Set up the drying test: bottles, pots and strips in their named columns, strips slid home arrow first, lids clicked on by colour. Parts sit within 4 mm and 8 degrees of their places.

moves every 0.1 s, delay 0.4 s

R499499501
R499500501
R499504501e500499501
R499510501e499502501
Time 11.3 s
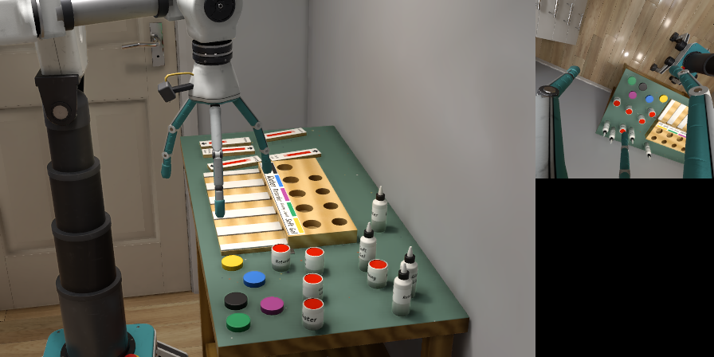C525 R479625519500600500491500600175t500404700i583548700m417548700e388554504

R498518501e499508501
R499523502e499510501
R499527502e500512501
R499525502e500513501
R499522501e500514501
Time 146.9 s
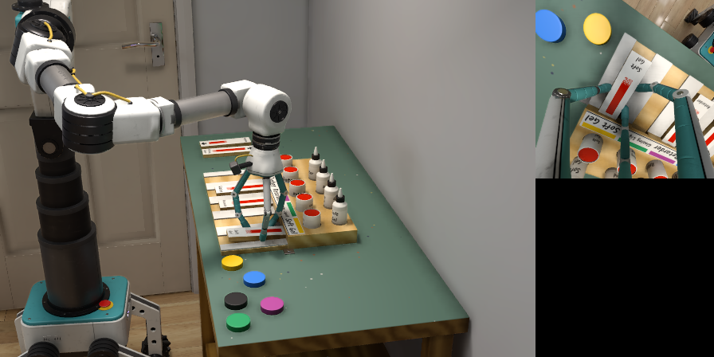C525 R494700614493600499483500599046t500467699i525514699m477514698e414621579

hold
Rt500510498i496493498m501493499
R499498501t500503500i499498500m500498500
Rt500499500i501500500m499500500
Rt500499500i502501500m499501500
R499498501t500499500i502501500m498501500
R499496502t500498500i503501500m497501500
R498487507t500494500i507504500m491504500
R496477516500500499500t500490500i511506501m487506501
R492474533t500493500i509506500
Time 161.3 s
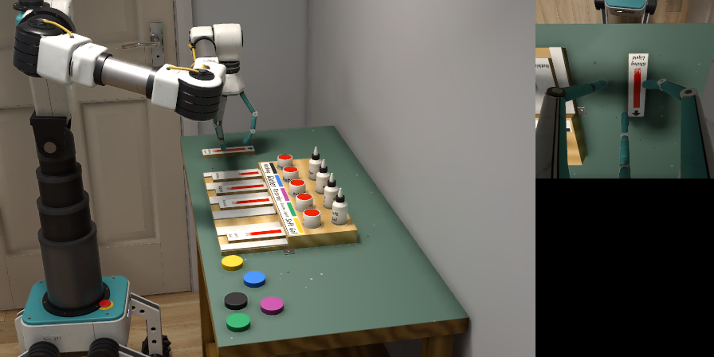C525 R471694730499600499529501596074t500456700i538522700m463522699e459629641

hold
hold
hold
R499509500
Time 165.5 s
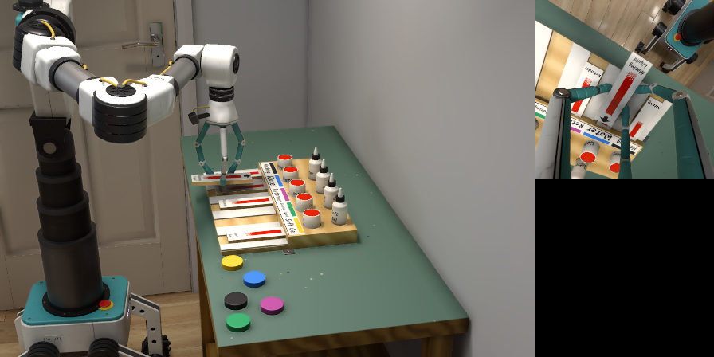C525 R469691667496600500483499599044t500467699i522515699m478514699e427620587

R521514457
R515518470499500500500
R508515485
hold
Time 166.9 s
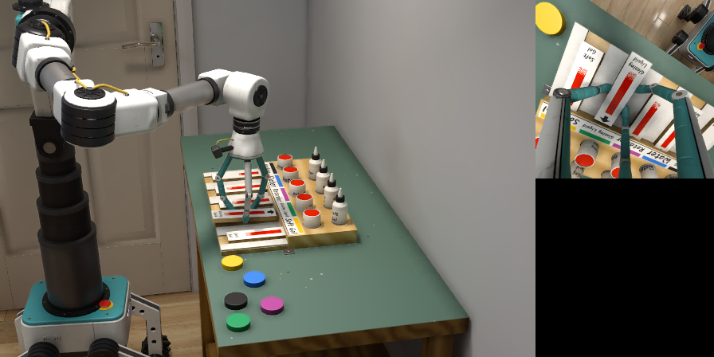C525 R484698632495600499483500599044t500467699i522514699m478514698e414618578

R504500502
R506499502m501490499
R506499502
R506499502i489493497m509493498
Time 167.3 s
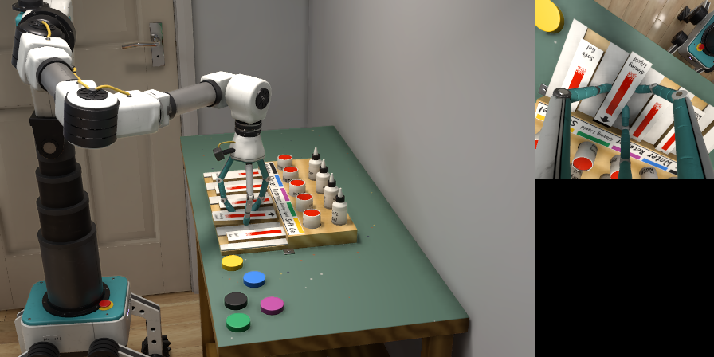C525 R484700632494600499482500598044t500467699i522514699m478514698e415618579

R506499502
R506499503
R506499503
R506499502i491490496m507491497
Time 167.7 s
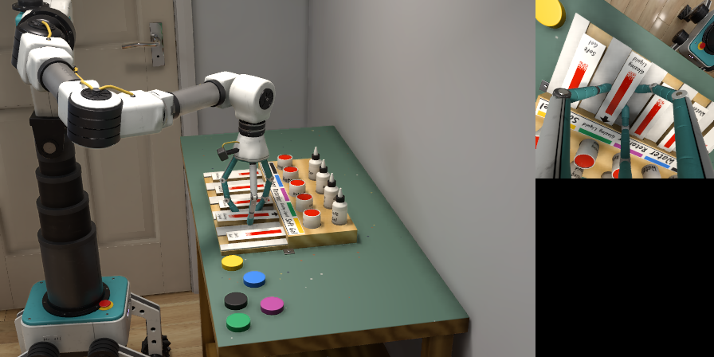C525 R487700632494600499482500598044t500467699i523514699m479514698e417619580

R506499502
R505499502i492490497m506491498
hold
R499499501
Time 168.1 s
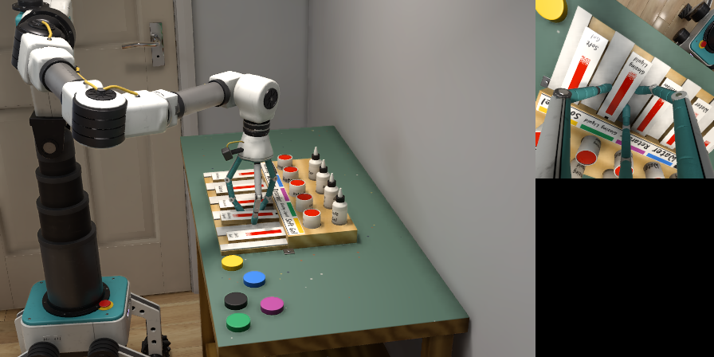C525 R489700633494600499482500598042t500468699i521515699m481515698e418619581

Ri492489497m504490498
hold
hold
hold
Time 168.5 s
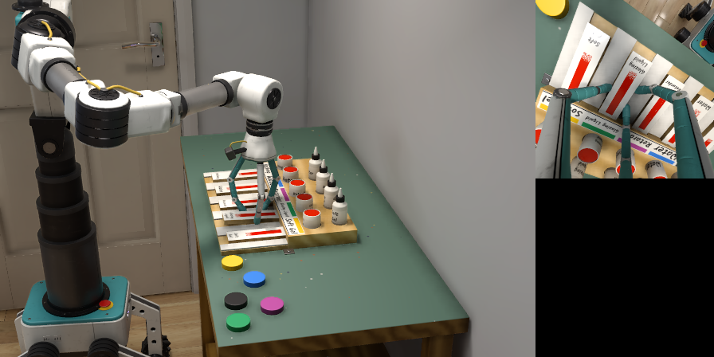C525 R490700633494600499482500598042t500467699i521515699m482515698e420619582

hold
R499498501t500511498i495492498m503493498
Rt500504499i498497499m501498499
Rt500499500i501500500m499500500
Rt500499500i501501500m499500500
R499497501t500498500i502501500m498501500
R498496500t500498500i502501500m498501500
R498489497t500495500i507503500m492503500
R497482492t500494500i510504501m489504501
R494478479500501499500t500497500m490503501
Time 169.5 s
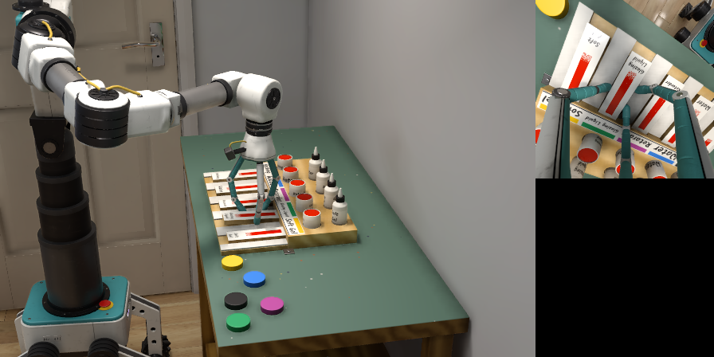C525 R490700633494600499482500598045t500465700i522515699m480515698e419619582

R490480464500502498500t500501500m494502501
R487487452500502498500t500502500i502500500m497500501
R486494447500502498500t500501500
R486500446500502499500
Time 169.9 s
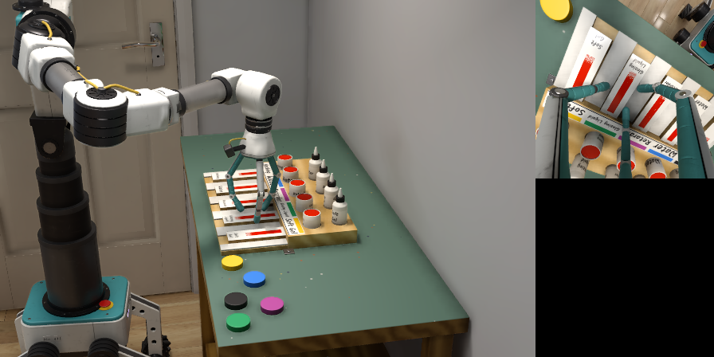C525 R490697632494600499482500598058t500460700i528518699m473518698e419618581

R486503446500502498500
R486504446500502498500
R486505447500502498500
R488504454
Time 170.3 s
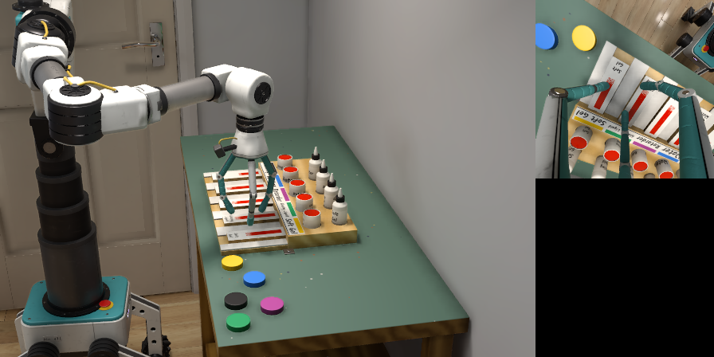C525 R486692617496600499484500599065t500461700i533520700m466520700e407615575

R491503464500501499500
R494501479
hold
hold
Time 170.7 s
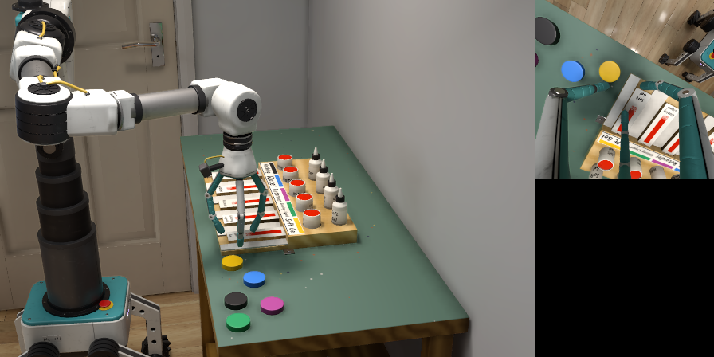C525 R482694599498600500486500599065t500461700i533520700m466520700e395612570

hold
hold
R499498501
hold
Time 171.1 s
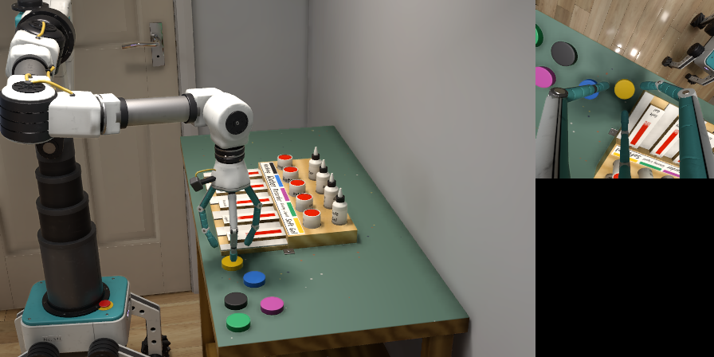C525 R479695587499600500488500599065t500461700i534520700m466519700e390611568

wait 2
R499508501
R499517500
R499522500
R500519500500500499500
R499511501
hold
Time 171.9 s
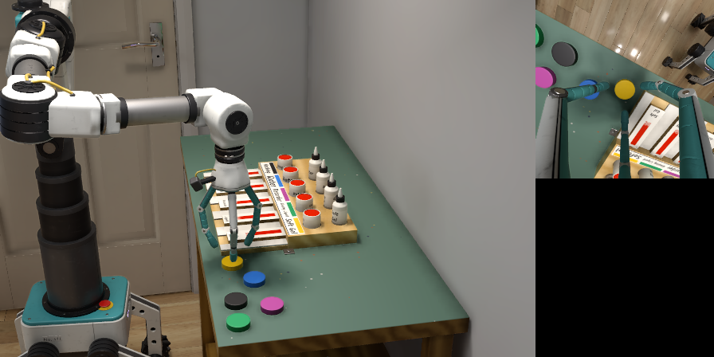C525 R479696587499600500488500599065t500461700i534520700m466519700e390611569

hold
hold
Rt500506500i495497500m505497500
R499499501t500511500i490494500m510494500
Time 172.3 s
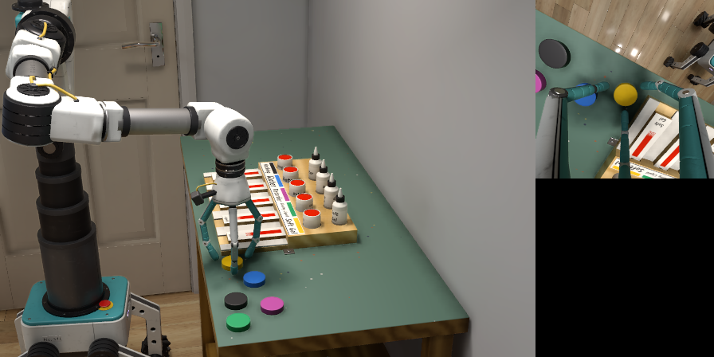C525 R479703587500600500488500599065t500461700i534520700m466519700e391613569

Rt500512500i490494500m511494500
Rt500504499i495497499m505497499
Rt500508498i490494497m510494497
Rt500511497i485491496m515492496
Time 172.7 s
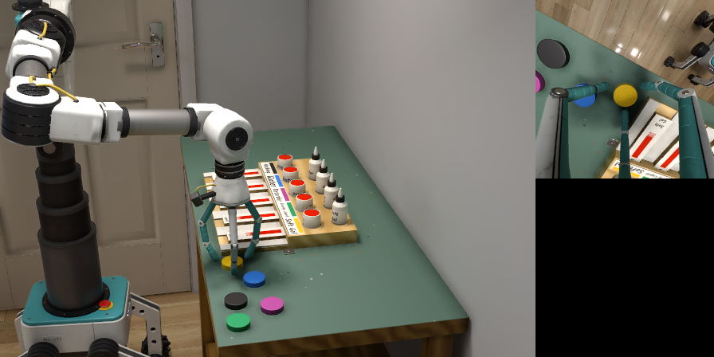C525 R479703587500600500488500599059t500464700i531518700m469518700e391612569

R501491503i486492496m514492496
R505479505500498500500
R515468512500496500500
R528463521500494500500
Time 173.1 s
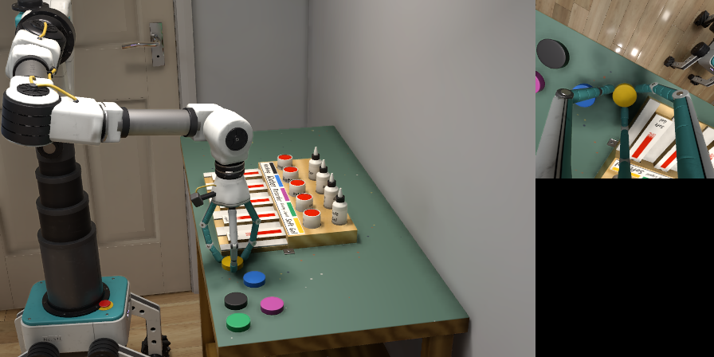C525 R479703587500600500488500599041t500473699i524514699m476513699e391612569

R540465529500493500500e542502514
R547470534500493500500e549504519
R550474536499493500500e554503524
R551479537499493500500
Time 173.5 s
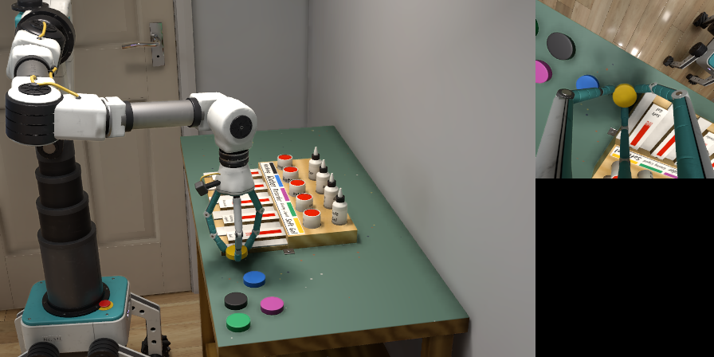C525 R482698588500600500486500599040t500474699i523513699m477513699e392612569

R552483538500492500500
R553487539500493499500
R546496535500493499500
R537507528499494499500
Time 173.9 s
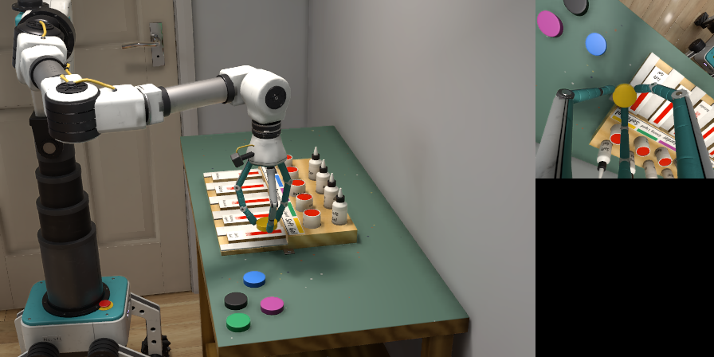C525 R498687599500600500477500597040t500474699i523513699m477513699e409614575

R523512518i486494497
R510509509500498499500
hold
hold
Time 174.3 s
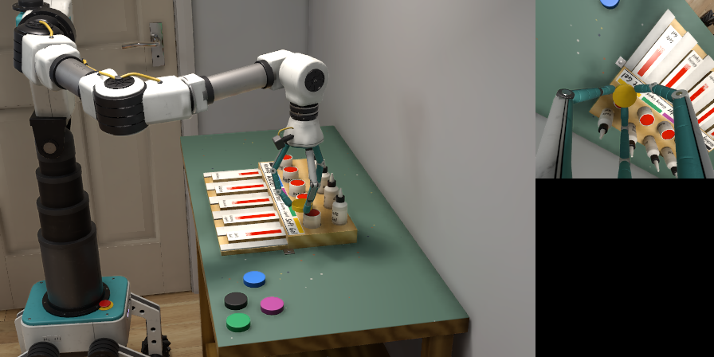C525 R519683613499600500467500594040t500474699i523513699m477513699e428615588

hold
hold
hold
hold
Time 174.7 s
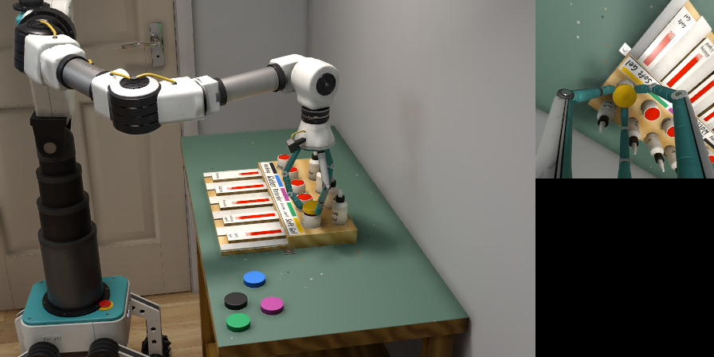C525 R523686616500600500465500594040t500474699i523514699m477513699e434617593

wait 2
R498500501i487493496m514493496
R498502501
R498504501
R498505501
R498505501
R499505501
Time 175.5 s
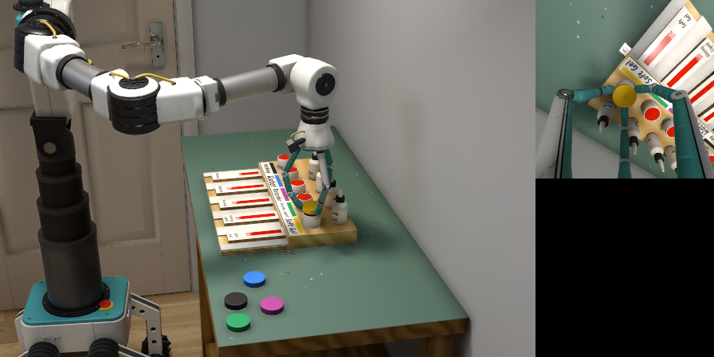C525 R523686616500600500465500594040t500474699i523514699m477513699e434617592

R499505501
R499504501
R499502501
hold
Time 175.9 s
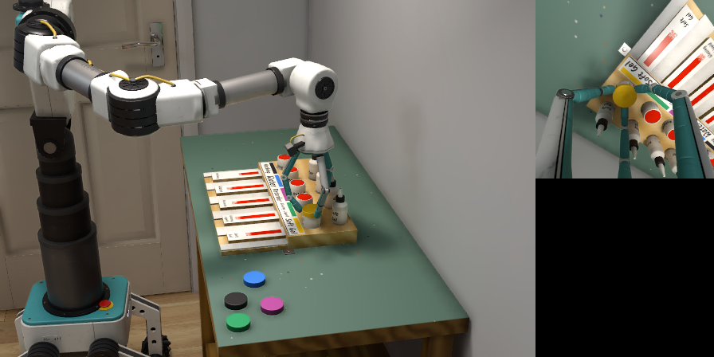C525 R523688616500600500465500594040t500474699i523513699m477513699e433618592

hold
R499499501t500505499i492496498m509496498
R498499501t500501500i499499500m501499500
Rt500499500i501500500m499500500
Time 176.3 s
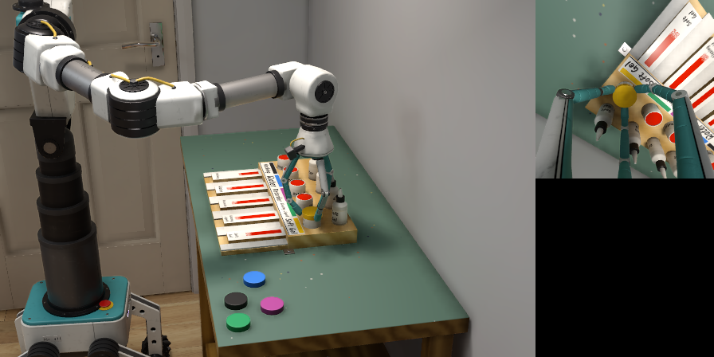C525 R523690616500600500465500594040t500474699i523513699m477513699e433618592

R498499501t500498500i501501500m499501500
Rt500498500i502501500m499501500
R499498501t500498500i502501500m498501500
R499496500t500493500i507504500m494504500
R499493500t500491500i509505500m492505500e502495501
R497485500t500492500
R495479497m496502500
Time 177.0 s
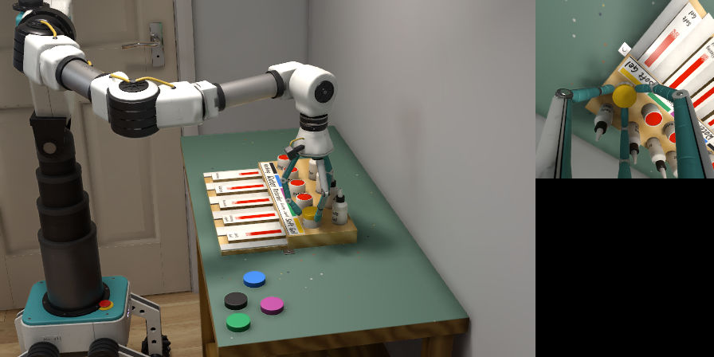C525 R523690616500600500465500594044t500472699i524514699m475514699e433618592

R486484486t500498501
R479494476
R482506479
R491513491
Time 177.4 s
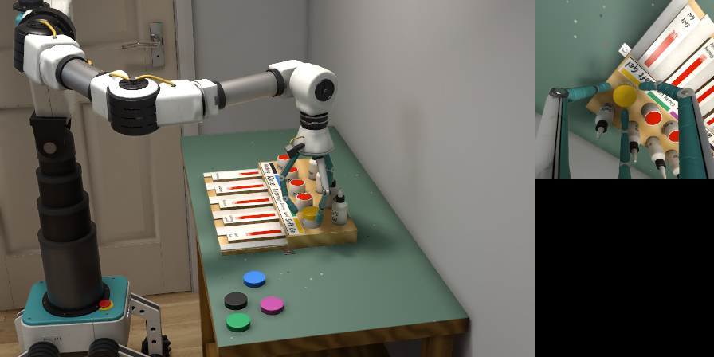C525 R523688616500600500465500594062t500463699i533519699m468519699e433617592

R498518501
R500520503
R498519501
Rm496503504
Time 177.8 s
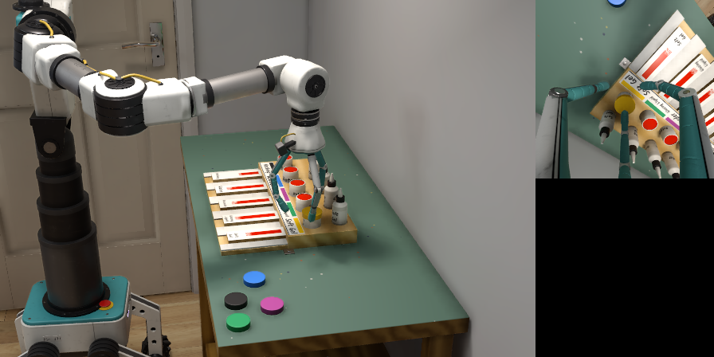C525 R517686609500600500465500594065t500461700i534520699m466519699e427616587

Rm494504505
R497515498m493505507
Rm491505507
R497514499m490506508
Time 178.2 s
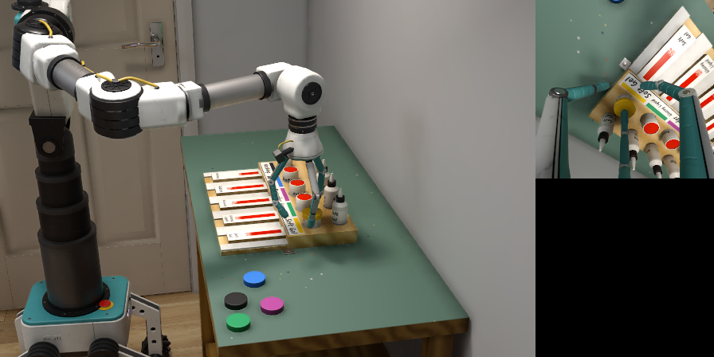C525 R518689610503600501465500594062t500461700i534520699m470517695e427617587

R498506500497500504500m489506507
R498496500m488506507
R497490493497504504500m488506506
R494486482498509503500m488506504
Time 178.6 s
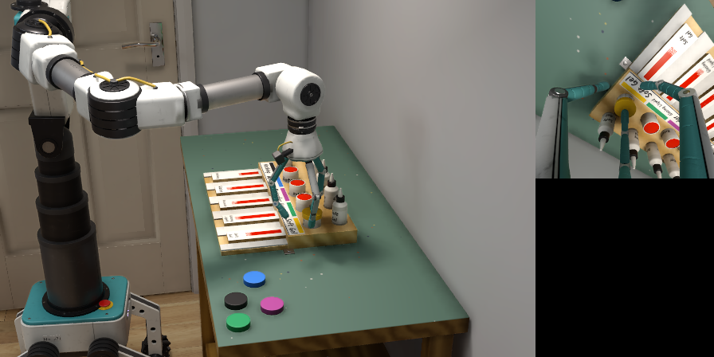C525 R518689610504600502465499594062t500461700i534520699m471517696e426617586

R489489466498514502500
R485494453499516501500m503498497e483494487
R482502446499518500500m507496496e480496485
R482507444499518500500m507496496e479497486
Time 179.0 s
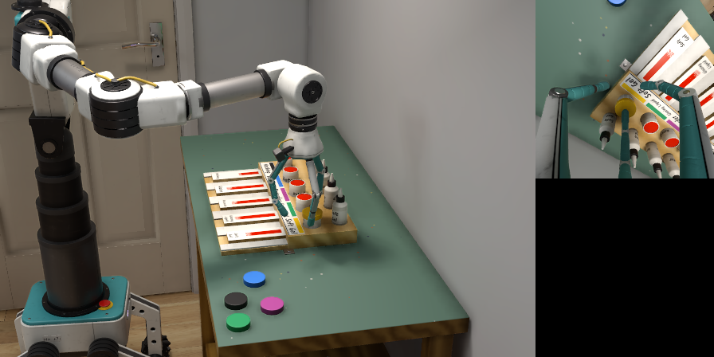C525 R517687609501600502466499594066t500461700i534520699m466521702e427617587

R483510445499518500500
R483511445499518500500
R483512445500518500500
R483511444500518500500
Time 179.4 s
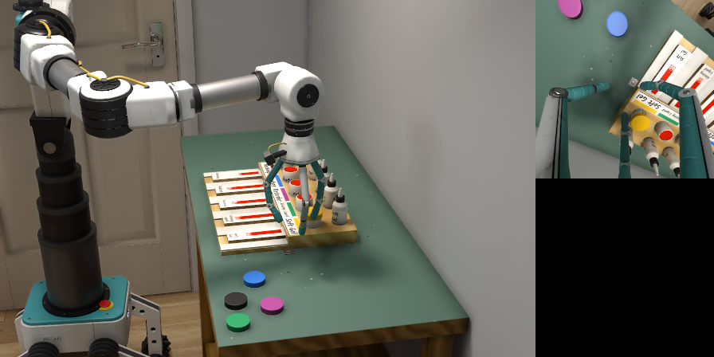C525 R513685594500600501484499599068t500461700i534520699m462522701e421615582

R483510445500518500500
R483510447499518500500
R486509454499516500500
R488507463499513499500
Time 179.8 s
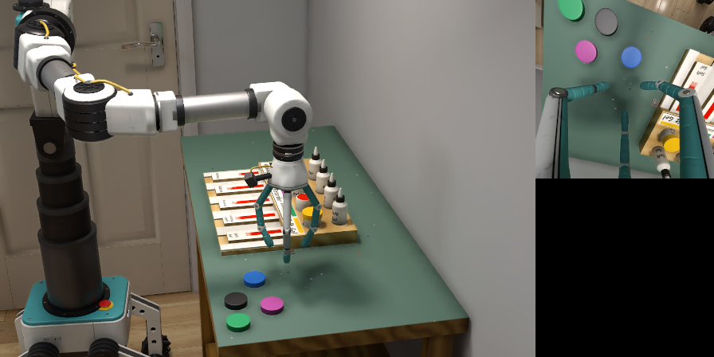C525 R507690573499600500507500600066t500461700i534520699m466520699e415615578

R492504478
R495500491499503500500
R498498499
hold
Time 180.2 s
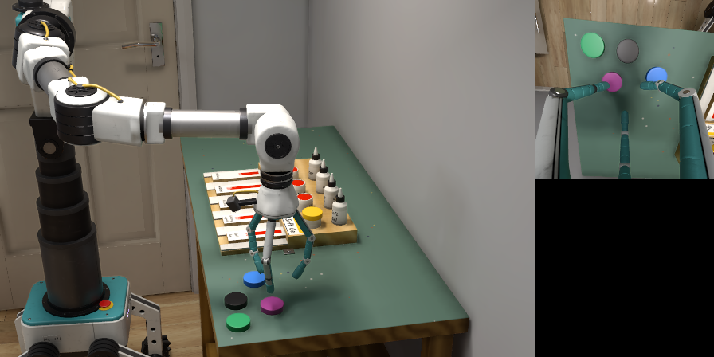C525 R502694553499600501529499596066t500461700i534520699m466520699e412616577

hold
hold
hold
R499498502
